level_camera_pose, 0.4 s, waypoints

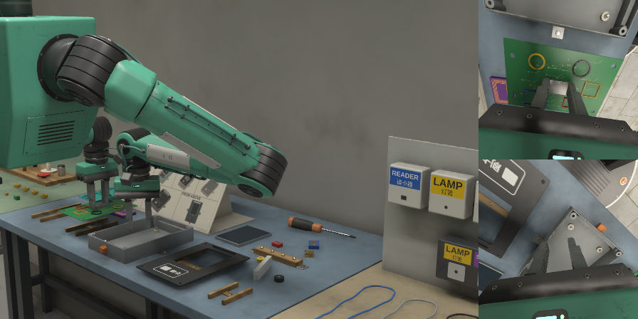R -254 550 1590, 1 100 1, -100 1 -7, 34. L -396 555 1784, -1 100 0, -70 0 -72, 31. Base. Camera 638, 0 23 97, 100 0 0
R437638647501600501400501493034 L401639696499600500430500428031 B500500500

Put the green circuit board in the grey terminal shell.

R476637655501600501407501463034 L430641673499600500430500428000
